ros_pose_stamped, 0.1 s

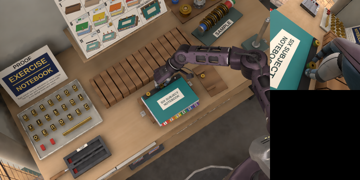R 569 -101 86, 0 2 -100, 30 95 2, 8, tips 15 27 105, 12 59 105, 6 37 58, -8 34 53, -18 33 47. Base. Camera 140 264 1413, 34 -18 -92, -64 -76 -9
pose: {position: {x: 0.5694, y: -0.1011, z: 0.0863}, orientation: {x: -0.153, y: -0.988, z: -0.009, w: 0.002}}
gripper: {position: 0.0081}
thumb: {thumb_x: 0.0148, thumb_y: 0.0274, thumb_z: 0.1046}
index: {index_x: 0.0124, index_y: 0.0588, index_z: 0.1052}
middle: {middle_x: 0.0056, middle_y: 0.0374, middle_z: 0.0584}
ring: {ring_x: -0.0084, ring_y: 0.0340, ring_z: 0.0530}
little: {little_x: -0.0180, little_y: 0.0329, little_z: 0.0471}
base: {forward: 0.0000, left: 0.0000, turn_left: 0.000}

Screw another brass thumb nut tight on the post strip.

pose: {position: {x: 0.5696, y: -0.1011, z: 0.0863}, orientation: {x: -0.153, y: -0.988, z: -0.009, w: 0.002}}
gripper: {position: 0.0077}
thumb: {thumb_x: 0.0038, thumb_y: 0.0284, thumb_z: 0.1046}
index: {index_x: 0.0224, index_y: 0.0578, index_z: 0.1052}
middle: {middle_x: 0.0056, middle_y: 0.0374, middle_z: 0.0576}
ring: {ring_x: -0.0084, ring_y: 0.0340, ring_z: 0.0532}
little: {little_x: -0.0177, little_y: 0.0329, little_z: 0.0470}
base: {forward: 0.0001, left: 0.0002, turn_left: 0.000}
